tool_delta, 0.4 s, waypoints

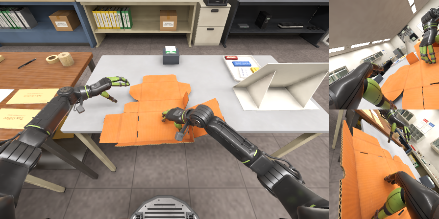R 40 568 369, 0 99 13, -76 -8 64, 96, tips 15 -13 123, 21 104 125, 4 106 125, -12 107 121, -28 104 102. L -221 482 514, 62 71 34, -62 71 -34, 96, tips 15 12 123, 21 -106 124, 4 -106 126, -13 -107 122, -27 -103 103. Base. Head 0 50. Camera 1364, 0 77 64, 100 0 0

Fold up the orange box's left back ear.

R502495500481480501500t500501501i500501499m500499500r500500500l500500500 L504516535501500499499t500500500i500501500m500500500r500500500l500498500 B500500500 E501500
